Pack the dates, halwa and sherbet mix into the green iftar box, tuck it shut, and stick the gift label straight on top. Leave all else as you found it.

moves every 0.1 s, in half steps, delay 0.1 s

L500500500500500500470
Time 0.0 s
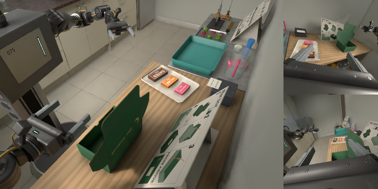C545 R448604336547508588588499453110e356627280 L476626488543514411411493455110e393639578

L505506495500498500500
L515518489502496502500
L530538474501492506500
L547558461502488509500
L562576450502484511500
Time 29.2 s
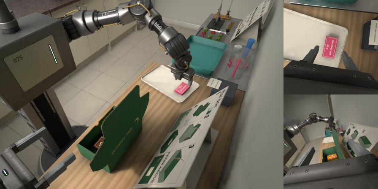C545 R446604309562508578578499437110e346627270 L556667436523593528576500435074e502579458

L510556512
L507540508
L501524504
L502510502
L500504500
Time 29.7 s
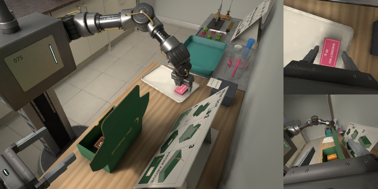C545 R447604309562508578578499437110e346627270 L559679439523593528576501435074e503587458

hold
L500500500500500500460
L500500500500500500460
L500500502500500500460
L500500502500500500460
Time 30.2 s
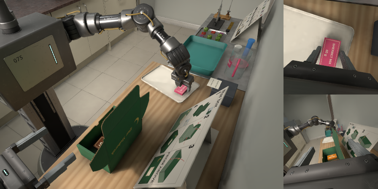C545 R447604309562508578578499437110e346627270 L559679439523593528576500435055e504588458

L500500500500500500490
L500500500500500500490
L500500500500500500490
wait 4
L500490500
L498476500
L491454494500504500500
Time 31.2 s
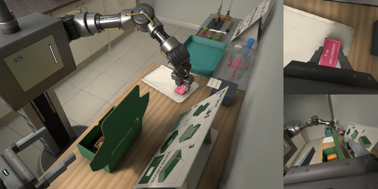C545 R447604309562508578578499437110e346627270 L559678439523593528576500435051e504588458

L478436487500508500500
L460422477500516500500
L444420467500522500500
L426432457500526500500
L415450450500528500500
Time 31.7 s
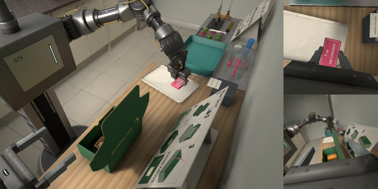C545 R447604309562508578578499437110e346627270 L550663434527593524568500426051e501576463

L406472444500530502500e482454498
L400486441500530502500e480454481
L396494440502530502500e480462471
L393494437500530502500e483472466
L393496437500530502500e482478459
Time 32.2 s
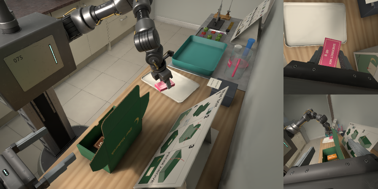C545 R447604309562508578578499437110e346627270 L528657421532593517548500412051e497565462

L395496438500528502500
L393496437500530502500
L393494435500530500500e467468435
L393494437500530500500e455460427
L395496436502530500500e452464422
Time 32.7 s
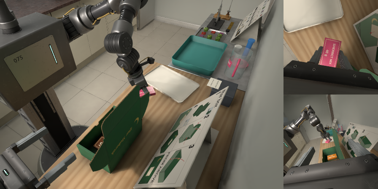C545 R447604309562508578578499437110e346627270 L503656406536593509525500403051e492559451

L403498429502532502500e457480427
L415498420500534502500e459490427
L430498407500536502500e461498428
L443498395500538502500e461504428
L449500386500542500500e460510430
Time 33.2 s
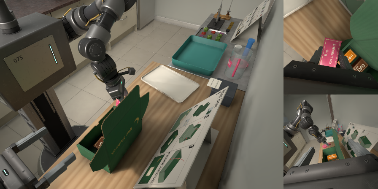C545 R447604309562508578578499437110e346627270 L482655387536593500498501400051e481554432

L452500385498542500500e458512431
L452500383498542500500e461516436
L454498385498540500500e466522441
L456500392498540500500e465524445
L458500401498538500500
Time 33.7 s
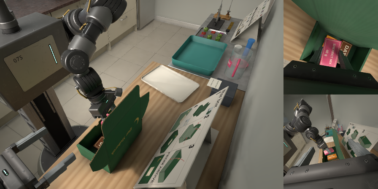C545 R447604309562508578578499437110e346627270 L470655359534593488464501407051e471557416

L470500424500528500500
L479500448500518500500
L492498474498510500500
hold
L500500500
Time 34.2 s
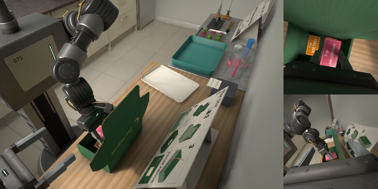C545 R446604309562508578578499437110e346627270 L464655345531593481448500415051e464561407

L500500502
hold
L500504500
L500514500
L502534500
